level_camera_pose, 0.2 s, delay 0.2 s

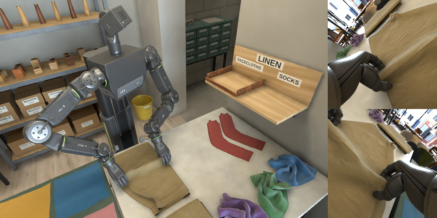R -284 892 624, 7 99 7, 68 0 -73, 41, tips 13 14 104, 18 67 105, 4 68 105, -10 66 102, -23 68 92. L -80 892 737, 1 100 0, -54 0 84, 42, tips 13 -13 105, 18 -67 105, 3 -68 105, -11 -66 102, -23 -68 92. Base. Camera 907, -4 58 81, 100 8 0
R429723406507599507568500427041t500500500i500500500m500500500r500500500l500500500 L480723434501600500446500584042t500500500i500500500m500500500r500500500l500500500 B500500500

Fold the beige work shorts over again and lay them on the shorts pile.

R428724407507599507568501427030t500506500i500493500m500493500r500493500l500494500 L479724436500600501446499584015t501478495i499511499m500507499r500505500l500505500
